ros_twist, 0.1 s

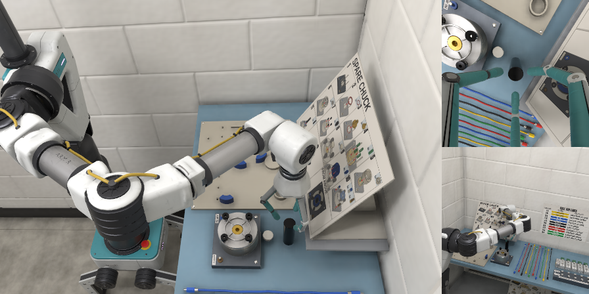R 655 -268 123, 0 0 -100, 100 -6 0, 49, tips 0 -31 199, 27 15 199, -27 15 199. Base. Camera 591 -821 1073, -10 64 -76, 99 5 -9

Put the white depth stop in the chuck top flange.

twist: {linear: {x: 0.004, y: 0.002, z: -0.115}, angular: {x: 0.00, y: 0.00, z: 0.00}}
gripper: {position: 0.049}
thumb: {thumb_x: 0.000, thumb_y: 0.000, thumb_z: 0.000}
index: {index_x: 0.000, index_y: 0.000, index_z: 0.000}
middle: {middle_x: 0.000, middle_y: 0.000, middle_z: 0.000}
cmd_vel: {linear: {x: 0.000, y: 0.000}, angular: {z: 0.00}}
